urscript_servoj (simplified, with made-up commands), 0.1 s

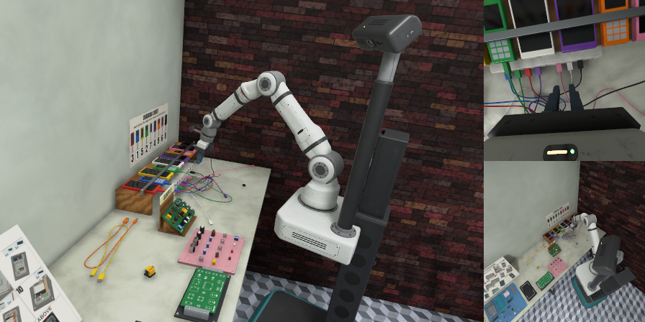R joints 7 42 92 8 33 -28, 695 -57 923, 22 5 -97, 25 -97 0, 18. Torso joints 532. Base. Camera -156 1207 1549, 40 -84 -37, -87 -47 12
servoj([0.1172, 0.7416, 1.6016, 0.1436, 0.5846, -0.4817])
rq_move(214)
set_torso([0.532])
set_base([0.000, 0.000, 0.0000])

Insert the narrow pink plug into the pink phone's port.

servoj([0.1787, 0.6764, 1.6455, 0.0532, 0.5994, -0.1574])
